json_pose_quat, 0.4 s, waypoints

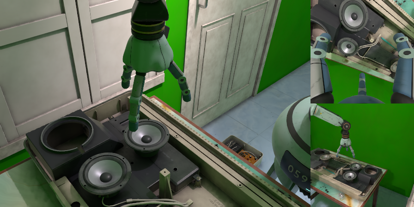R 377 -261 272, 0 0 -100, 0 100 0, 142, tips 0 -82 147, 71 41 147, -71 41 147. Camera 693 128 653, -51 -60 -61, -76 65 1
{"arm": {"position": [0.377, -0.261, 0.272], "rotation": [0.000, 0.000, -1.000, 0.000], "gripper": 0.142, "thumb": [0.000, -0.082, 0.147], "index": [0.071, 0.041, 0.147], "middle": [-0.071, 0.041, 0.147]}}

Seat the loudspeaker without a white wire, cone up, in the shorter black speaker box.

{"arm": {"position": [0.332, -0.329, 0.137], "rotation": [0.004, 0.001, -1.000, 0.000]}}
